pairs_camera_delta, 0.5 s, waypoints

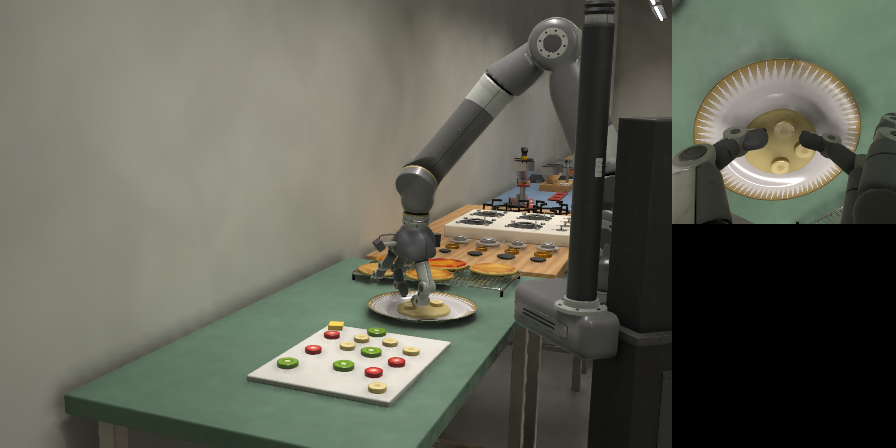R 168 170 1785, -5 96 26, -39 -26 88, 37, tips 0 -31 158, 30 123 159, 0 29 160, -30 125 157. Base. Camera 510, 1 -99 -17

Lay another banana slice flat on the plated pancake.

position x=-35 y=+9 z=-165 rotation rx=-1.3 ry=-28.4 rz=-5.9 grip=+1 thumb thumb_x=+0 thumb_y=+1 thumb_z=+0 index index_x=+0 index_y=+3 index_z=-3 middle middle_x=+0 middle_y=+0 middle_z=+0 ring ring_x=+0 ring_y=+0 ring_z=+0 | base forward=+0 left=+0 turn_left=+0.0
